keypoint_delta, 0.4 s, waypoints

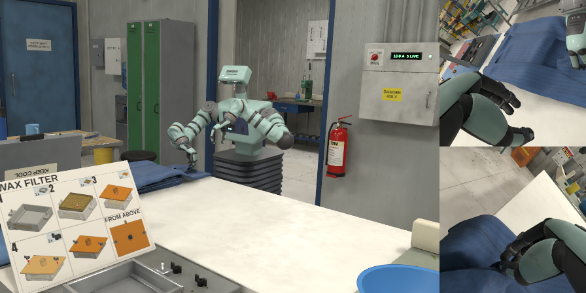R -135 533 2200, 4 100 -4, 75 -6 -66, 0, tips 14 36 103, 19 47 105, 3 48 104. L 3 383 2090, 0 100 0, 92 0 39, 30, tips 13 -18 105, 18 -60 105, 3 -60 105. Base. Camera 1386, 1 19 98, 100 -3 0

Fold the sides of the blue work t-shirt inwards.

R504500497500500502500500502t501514494i498488495m500496498 L500500500t500499500i500500500m500501500
